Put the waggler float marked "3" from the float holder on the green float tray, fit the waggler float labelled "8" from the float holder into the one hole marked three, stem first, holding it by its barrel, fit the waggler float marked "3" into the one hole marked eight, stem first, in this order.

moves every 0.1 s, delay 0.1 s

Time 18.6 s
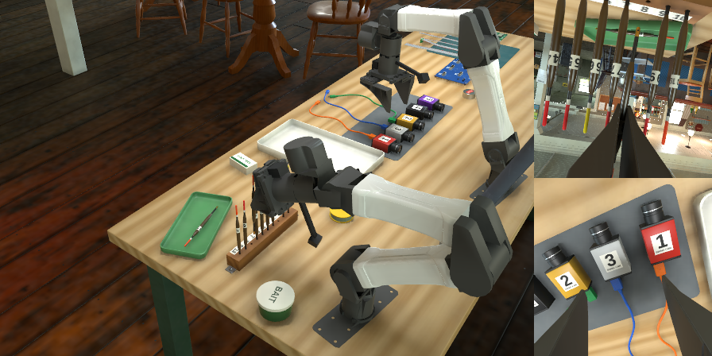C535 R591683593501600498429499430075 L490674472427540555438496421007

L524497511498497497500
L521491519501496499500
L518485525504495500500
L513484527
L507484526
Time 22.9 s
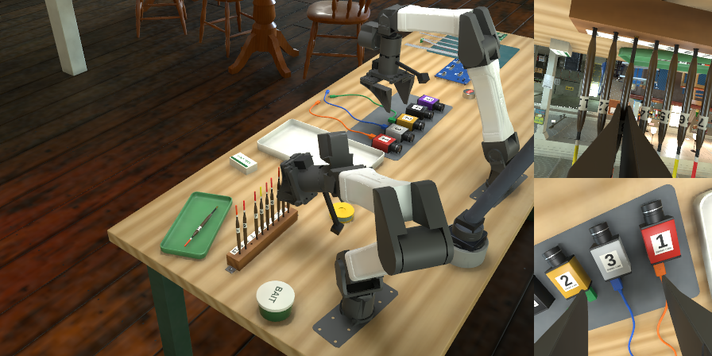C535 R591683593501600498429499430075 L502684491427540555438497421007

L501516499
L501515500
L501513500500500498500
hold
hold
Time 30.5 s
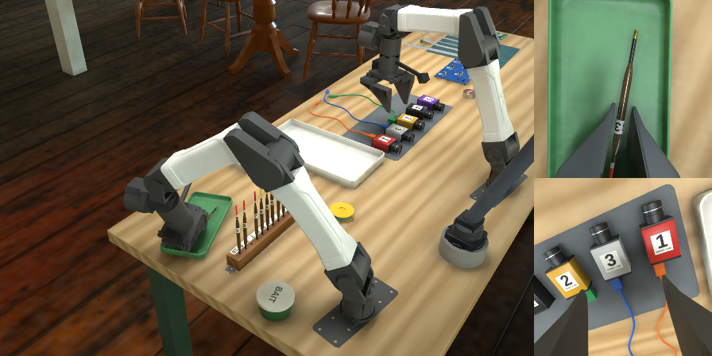C535 R591683593501600498429499430075 L458709494515592536589503455014

L500501500500500500497
hold
L500501500500500500497
hold
L500501500500500500497
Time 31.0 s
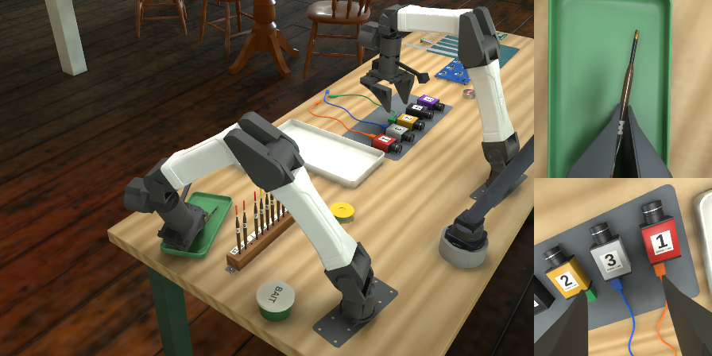C535 R591683593501600498429499430075 L458709494515592536589503455007

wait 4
L499491501500500501500
L498481501501500502500
L499471501500501503500
L499460500500502505500
L501445498500508511500
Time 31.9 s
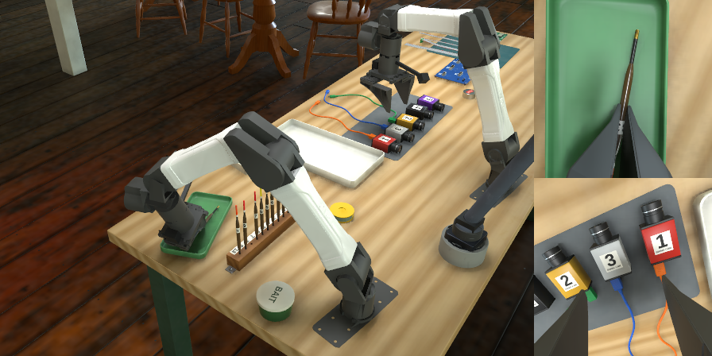C535 R591683593501600498429499430075 L458706494516592536589502455007

L506433493499514518500
L516426486498522523500
L526424478496527527500
L534425472495531529500
L539428466494532529500
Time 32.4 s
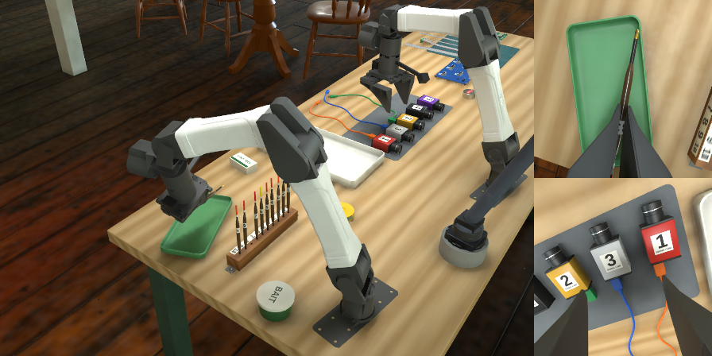C535 R591683593501600498429499430075 L462682491499594535575524439007

L544435460493532529500
L548443457492532527500
L548453459492531526500
L543461462491529524500
L535471467491527525500
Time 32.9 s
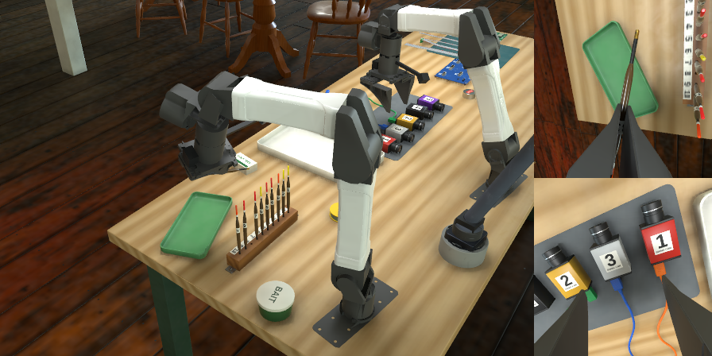C535 R591683593501600498429499430075 L476657479476590536538543418007

L526480472491525525500
L521491475491524526500
L518499478490523527500
L515508482490523530500
L512515487489524534500
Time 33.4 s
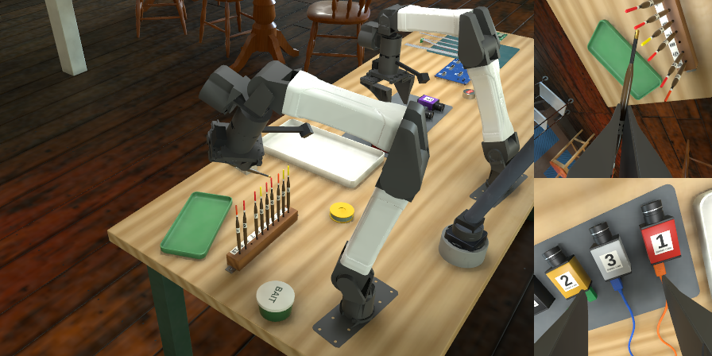C535 R591683593501600498429499430075 L487652470460584538502542409007

L507522491489524537500
L500527494489524540500
L492529499490523542500
L486528503491521542500
L481524506492519541500
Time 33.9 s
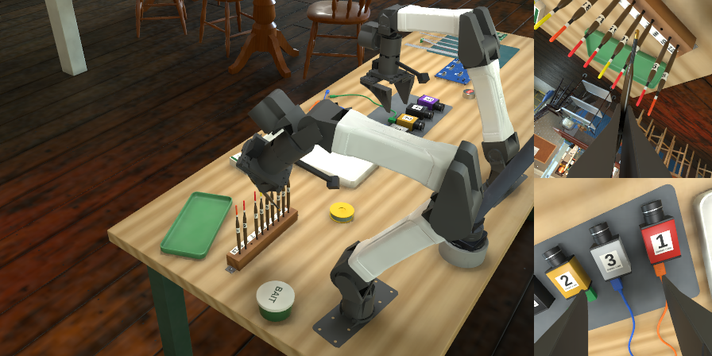C535 R591683593501600498429499430075 L493665467442569543462524411007

L479518508494517538500
L478514509495515536500
L479510509496513533500
L482508510497510527500
L484507509498507521500
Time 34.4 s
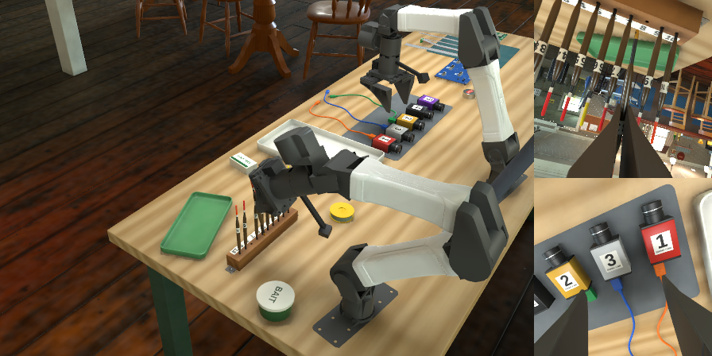C535 R591683593501600498429499430075 L490676469431550551441501419007

L486505507
L488504505500502509500
L491502503
hold
hold
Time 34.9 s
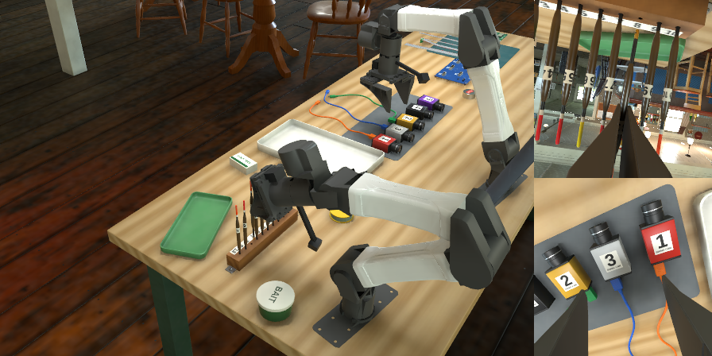C535 R591683593501600498429499430075 L487678471428543554439495421007

hold
hold
hold
L499506500499500502500
L499509500500501502500
L499512499
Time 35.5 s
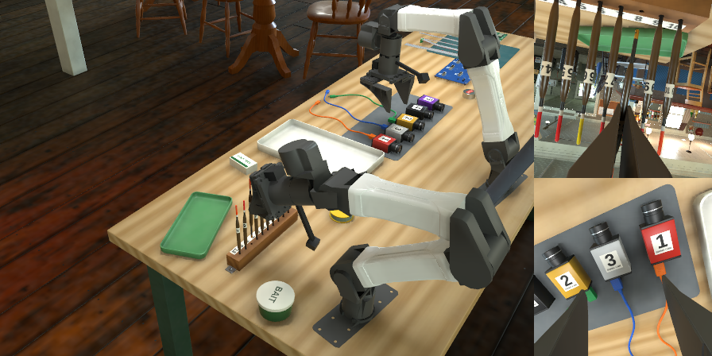C535 R591683593501600498429499430075 L487678471427542554438494421007

L499512498
L499508499
hold
hold
L499500501
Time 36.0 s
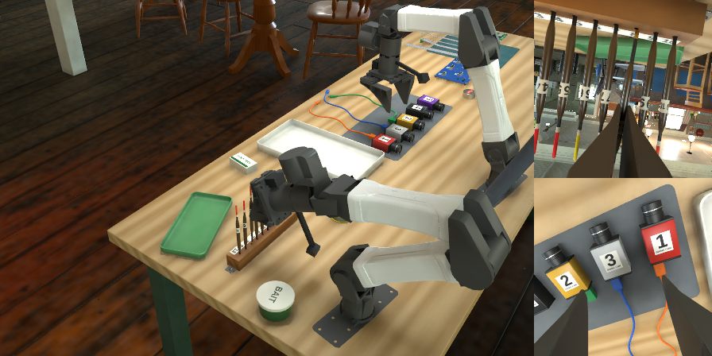C535 R591683593501600498429499430075 L487681470427542554438494421007

L499501501500501502500
hold
hold
L500502500501500500500
L501503500502499499500
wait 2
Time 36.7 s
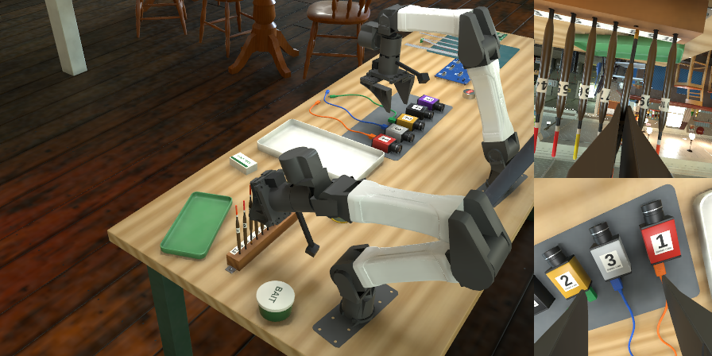C535 R591683593501600498429499430075 L487681471427542554439494421007

L501504500502499499500
hold
hold
L500506501
L500507501
L500509501
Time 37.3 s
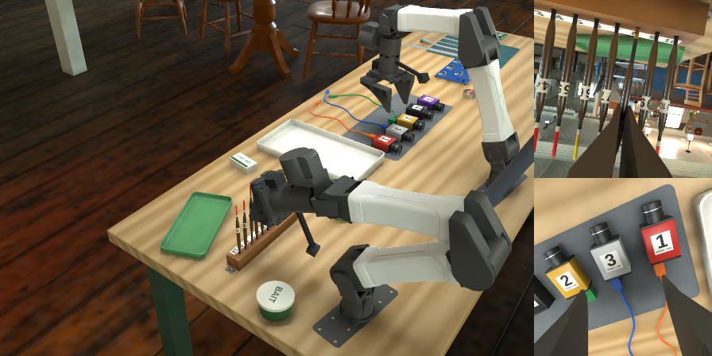C535 R591683593501600498429499430075 L487681471427542554439495421007

L500510501
L500510501
L500510501
L500509501500499498500
hold
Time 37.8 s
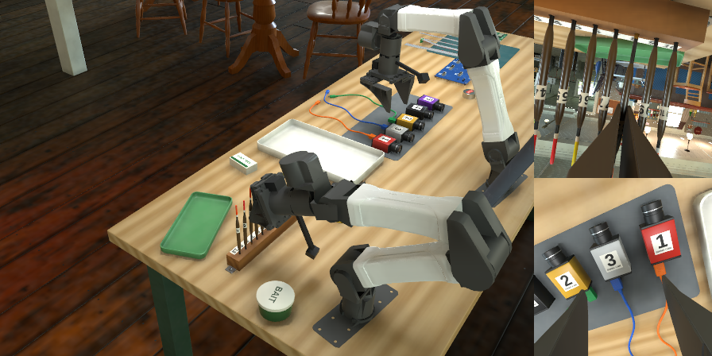C535 R591683593501600498429499430075 L487683471427541554439495421007

hold
hold
L501506500500500499500
L500509500499501499500
L500513500
L500516501
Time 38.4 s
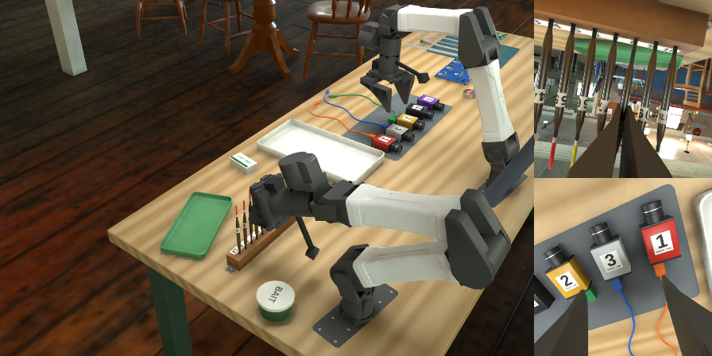C535 R591683593501600498429499430075 L487684471427542554439495421007

L500516501
L501514501
L501511501
L501508501500502500500
hold
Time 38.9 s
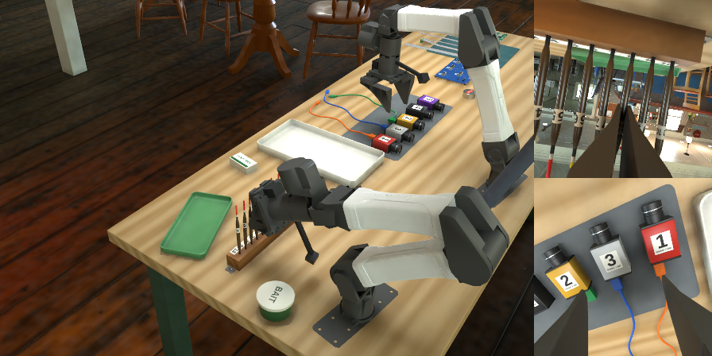C535 R591683593501600498429499430075 L486688471427543554439495421007

hold
L500500500500500500500
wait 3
L500500500500500500507
hold
hold
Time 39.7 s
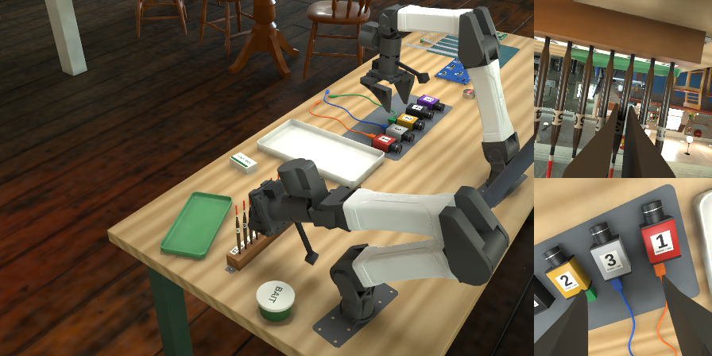C535 R591683593501600498429499430075 L486688471427542554439495421014

hold
hold
hold
L503496497
L507492494501499500500
L512488489
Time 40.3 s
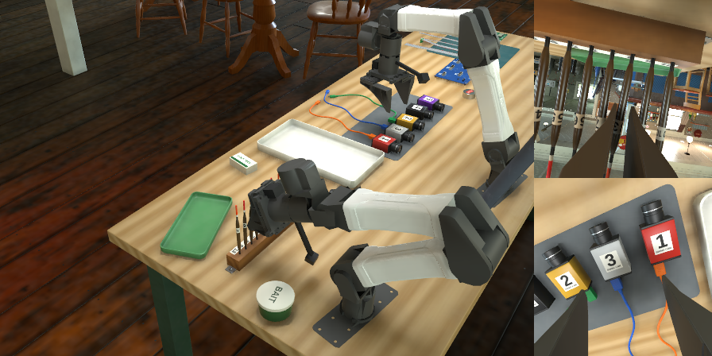C535 R591683593501600498429499430075 L486688471427542554439495421014

L517485485499499498500
L517480486495498492500
L515475488491498487517
L510471492488498483500
L507472493487498483525
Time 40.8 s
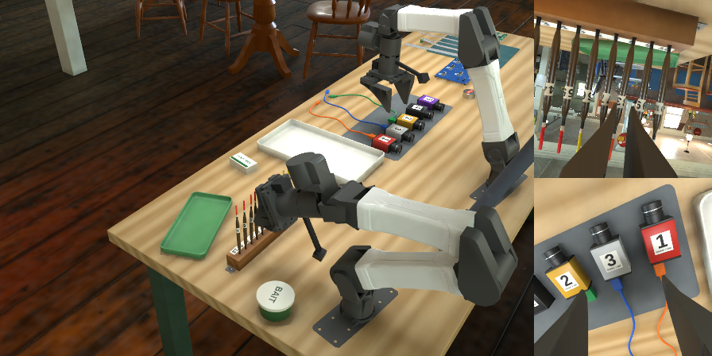C535 R591683593501600498429499430075 L490679468428545553439496421027

L506482494487498483500
L507491493488498485500
L508499493
hold
hold
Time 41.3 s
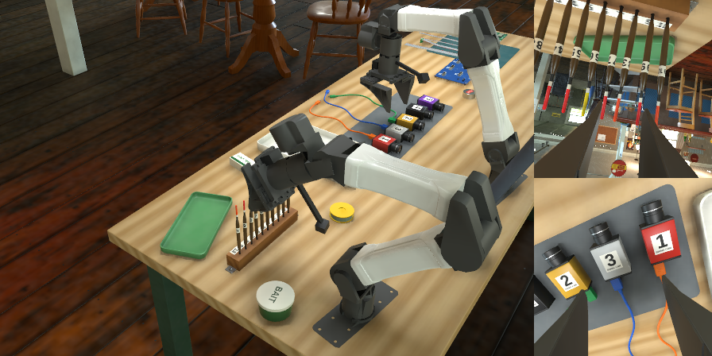C535 R591683593501600498429499430075 L490671468435561546439496421040

L504501496
hold
hold
hold
hold
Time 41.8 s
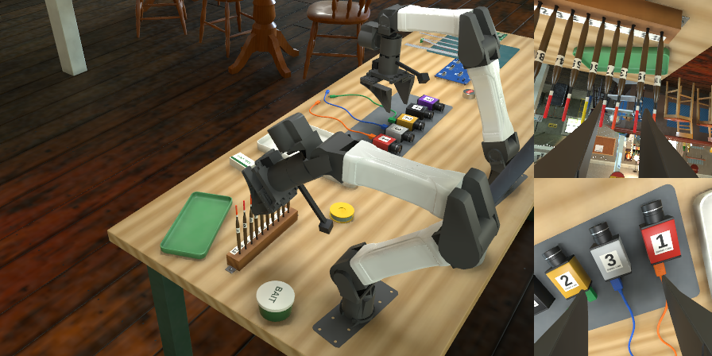C535 R591683593501600498429499430075 L492673467437563545439496421040

hold
hold
hold
hold
hold
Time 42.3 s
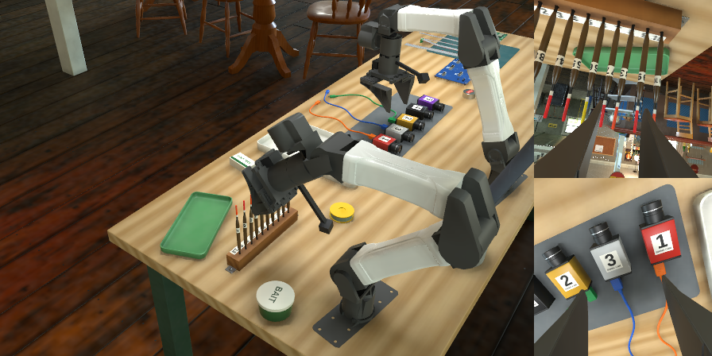C535 R591683593501600498429499430075 L492673467437563545439496421040

done
